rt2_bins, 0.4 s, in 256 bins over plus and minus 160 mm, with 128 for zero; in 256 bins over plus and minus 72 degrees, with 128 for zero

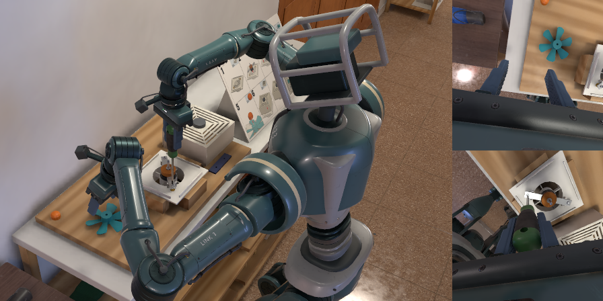R 392 111 247, 0 1 -100, 96 -27 -1, 31. L 390 375 225, 37 2 -93, 6 -100 0, 60. Base. Camera -382 1054 1220, 42 -65 -63, -81 -58 6

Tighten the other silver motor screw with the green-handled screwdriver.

0 129 128 128 128 128 217 197 128 128 128 128 128 128 116 128 128 128
